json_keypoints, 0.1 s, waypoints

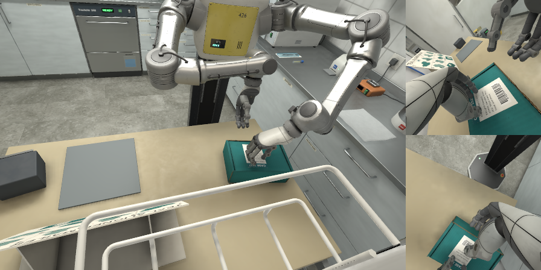R 516 22 147, 82 -4 -57, -57 4 -82, 47, tips 13 19 134, 25 83 135, 6 83 135, -11 84 132. L 648 56 104, 7 0 -100, -2 100 -1, 30, tips 15 -29 134, 26 -77 136, 6 -74 136, -12 -74 132. Base. Camera 1089 -269 686, -68 16 -72, 11 99 12
{"right": {"points": [417.9, 27.0, 215.5, 535.3, 20.6, 174.2, 496.9, 23.2, 119.1], "thumb": [13.4, 19.3, 134.4], "index": [24.8, 82.5, 135.4], "middle": [6.4, 82.9, 135.2], "ring": [-11.1, 83.6, 131.6]}, "left": {"points": [640.1, 56.9, 223.9, 647.3, 81.4, 103.9, 648.5, 31.3, 104.3], "thumb": [15.0, -28.9, 134.1], "index": [25.6, -76.8, 136.3], "middle": [6.1, -73.5, 135.7], "ring": [-11.8, -73.8, 131.8]}, "base": [0.0, 0.0, 0.000]}

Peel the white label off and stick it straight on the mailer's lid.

{"right": {"points": [421.0, -46.2, 255.2, 540.7, -55.1, 217.3, 496.8, -51.4, 154.8], "thumb": [12.2, 14.4, 134.3], "index": [24.8, 87.5, 135.4], "middle": [6.3, 86.6, 135.2], "ring": [-11.1, 87.7, 131.6]}, "left": {"points": [605.6, 58.6, 216.7, 613.2, 82.9, 96.8, 615.0, 33.1, 97.2], "thumb": [15.0, -27.9, 134.1], "index": [24.6, -74.2, 135.3]}}
